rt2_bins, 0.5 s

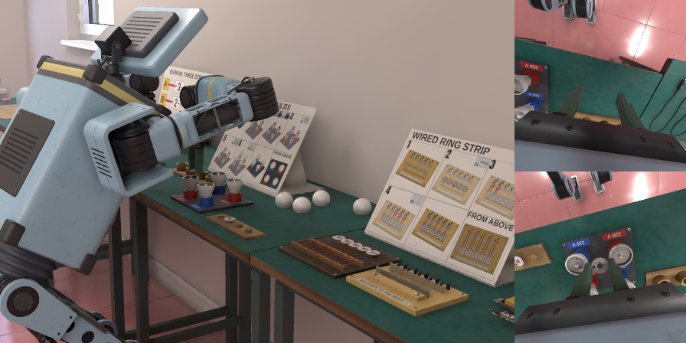R 404 17 110, -1 0 -100, 7 100 0, 30. L 372 259 133, 0 0 -100, 7 100 0, 60. Base. Camera -689 -1739 603, 58 78 -24, 80 -60 1

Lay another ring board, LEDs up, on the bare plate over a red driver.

0 133 158 118 128 128 128 198 128 128 128 128 128 128 116 128 128 128
